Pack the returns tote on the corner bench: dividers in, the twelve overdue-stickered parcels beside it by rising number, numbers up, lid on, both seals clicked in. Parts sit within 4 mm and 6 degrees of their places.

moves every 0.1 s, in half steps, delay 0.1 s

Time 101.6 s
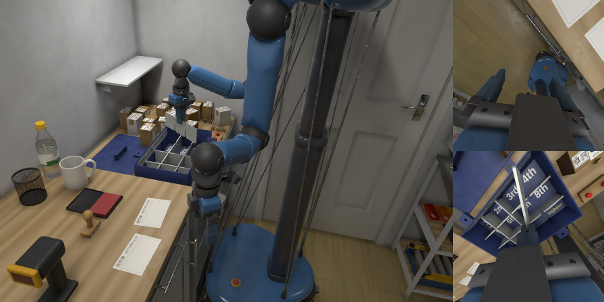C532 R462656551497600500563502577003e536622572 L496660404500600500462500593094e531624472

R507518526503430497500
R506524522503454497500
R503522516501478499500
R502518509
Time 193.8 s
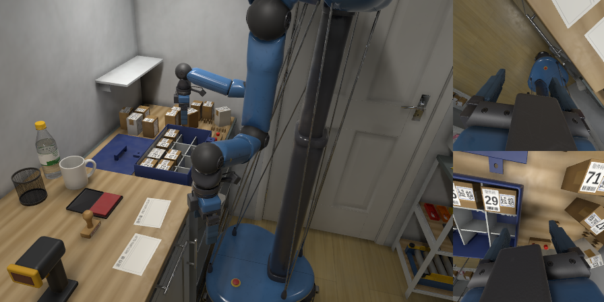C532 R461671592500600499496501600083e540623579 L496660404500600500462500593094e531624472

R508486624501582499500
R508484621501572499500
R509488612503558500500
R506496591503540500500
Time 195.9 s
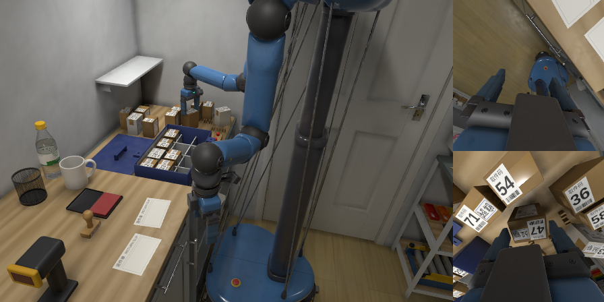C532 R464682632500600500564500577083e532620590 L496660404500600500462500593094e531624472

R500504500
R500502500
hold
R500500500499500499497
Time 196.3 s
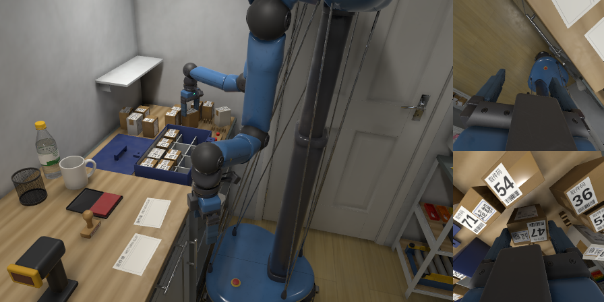C532 R464683632500600500564500577080e533620590 L496660404500600500462500593094e531624472

hold
R500498500500500500497
hold
R500500500500500500497
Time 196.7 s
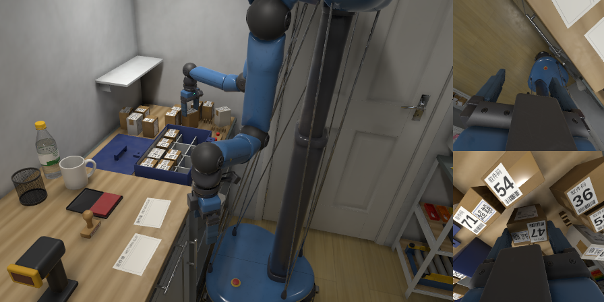C532 R464683632500600500564500577074e532620590 L496660404500600500462500593094e531624472

hold
R500500500500500500497
R500496500500500500497
R500478497500498500500
R499454493501492501497
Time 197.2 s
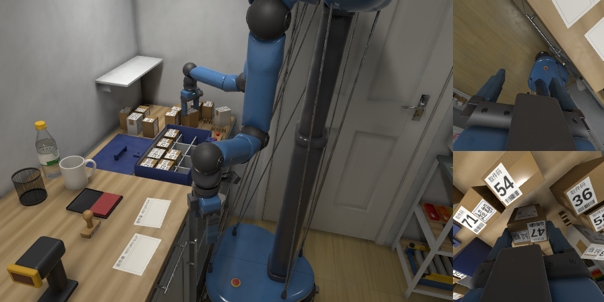C532 R464682632500600500564500577073e532620590 L496660404500600500462500593094e531624472

R499428477503472503500
R497410460503450503500
R496412445504432504500
R495426437504422504497
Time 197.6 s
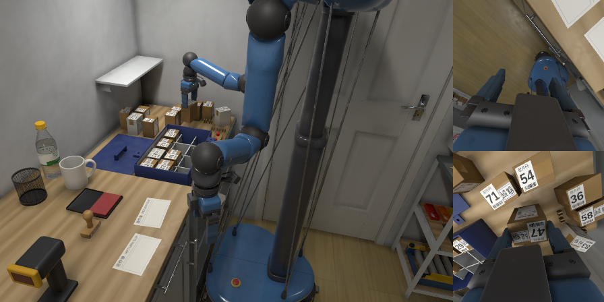C532 R464664624497600502534499594073e535621587 L496660404500600500462500593094e531624472

R495442435504418504500
R495456435504418504500
R495468435505418503500
R495476435504420502500
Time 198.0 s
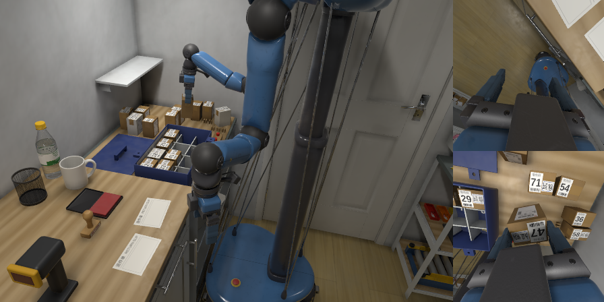C532 R463654611492600502480496598072e537622583 L496660404500600500462500593094e531624472

R495482435504420502500
R495486435507418502500
R497490433508418503500
R496492432507418502500
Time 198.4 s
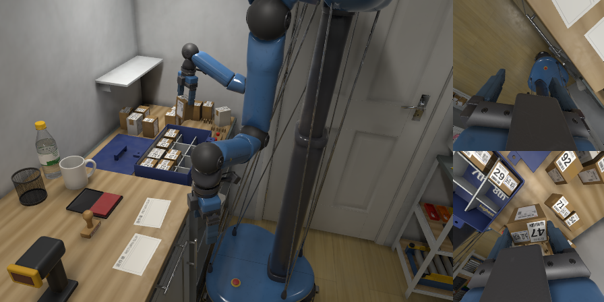C532 R462651597490599502427491568072e540623580 L496660404500600500462500593094e531624472

R497494433507420502500
R497494433508420501500
R497498433508418501500
R497500433507418499500
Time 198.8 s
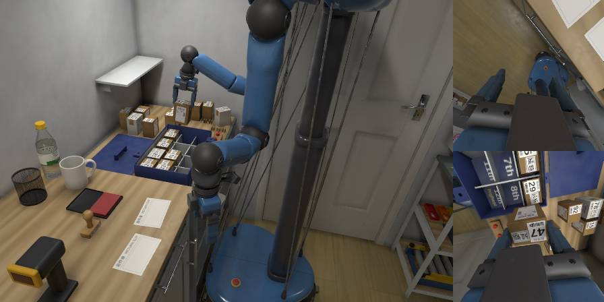C532 R461650582488599502401488512072e541623578 L496660404500600500462500593094e531624472

R497502433507420499500
R497502433507420499500
R498502432507418499500
R498504432507418496500
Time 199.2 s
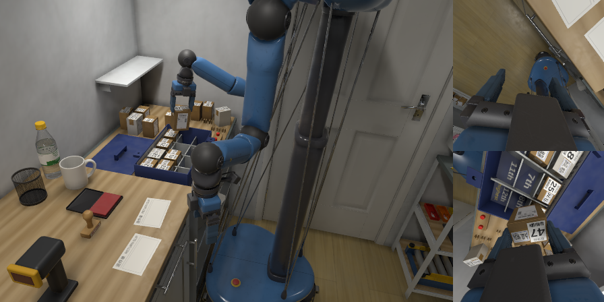C532 R460650565488599500417490445072e540623575 L496660404500600500462500593094e531624472

R500508433506420495500
R500512436506422495500
R500518446505432493500
R501520456502446490500
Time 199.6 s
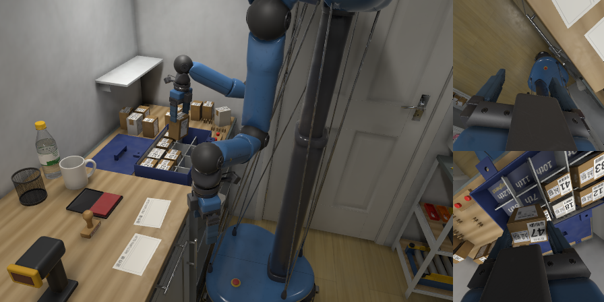C532 R460653552493600500455496411072e537622573 L496660404500600500462500593094e531624472

R505520472501464489500
R504516483502480490500
hold
R500500500500498500500
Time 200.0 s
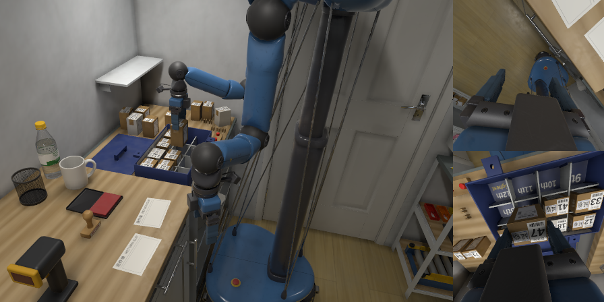C532 R461657547500600500478501402072e534621570 L496660404500600500462500593094e531624472

hold
hold
hold
R501522499
R501548499
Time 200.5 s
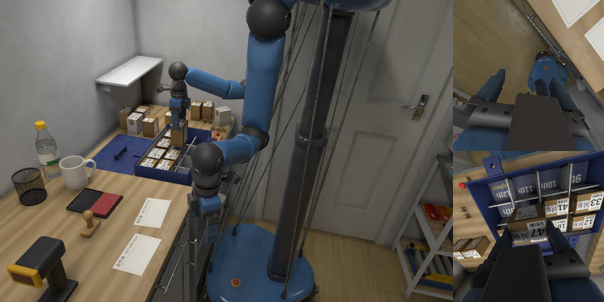C532 R461657547500600500478500402072e533621570 L496660404500600500462500593094e531624472

R501566499
R500572500
R500566500
R500556500
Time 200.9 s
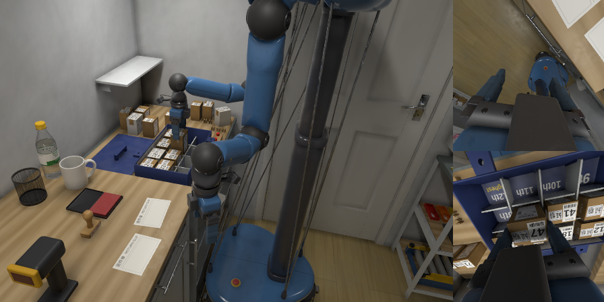C532 R461672547500600500478500402072e536622571 L496660404500600500462500593094e531624472

R501542501
R501530501
R500520500
R500514500500498500506
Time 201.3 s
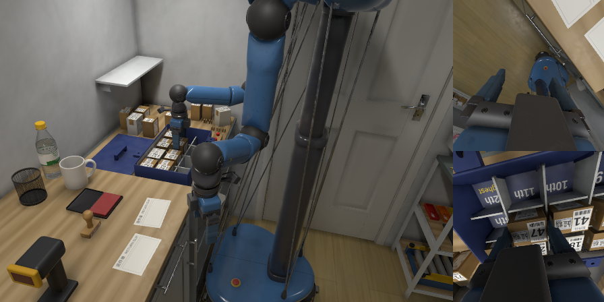C532 R461680547500600500478500402072e537622571 L496660404500600500462500593094e531624472

hold
hold
hold
hold
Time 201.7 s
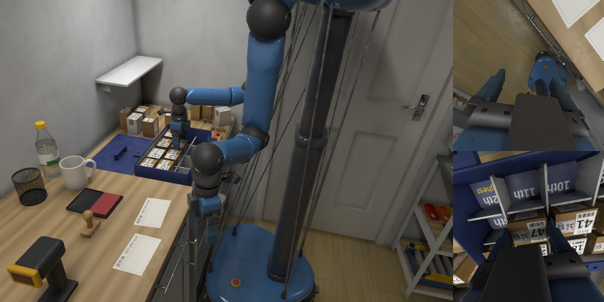C532 R461682547500600500479500402078e537622571 L496660404500600500462500593094e531624472

hold
hold
hold
R500480500
R501462501500502500504
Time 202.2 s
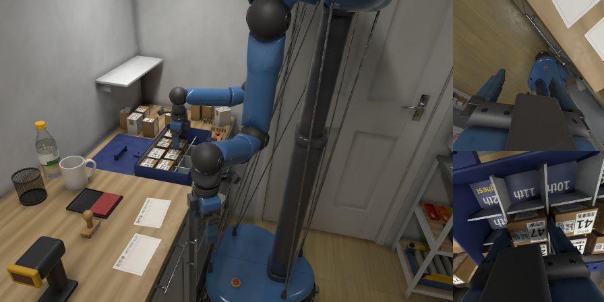C532 R461681547500600500479500402078e537622571 L496660404500600500462500593094e531624472

R503458513500512500500
R508464530500524500500
R514472557500544500500
R518482583500564500500
